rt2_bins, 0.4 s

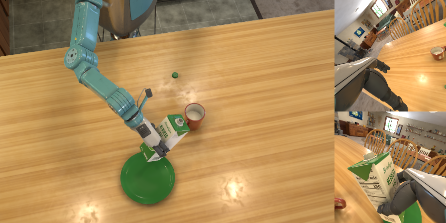R 597 -575 143, 23 33 -92, 85 -53 3, 61, tips 15 9 125, 22 84 125, 4 85 126. L 467 -77 396, 0 0 -100, -100 0 0, 96, tips 15 12 123, 21 -106 124, 4 -106 125. Camera 818 -988 1246, -21 42 -88, 84 53 5

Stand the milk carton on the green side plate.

0 127 101 129 169 104 93 133 128 128 128 128 128 128 128 128 128 128 128 128 128 128 128 0 128 128 128 128 128 128 128 128 128
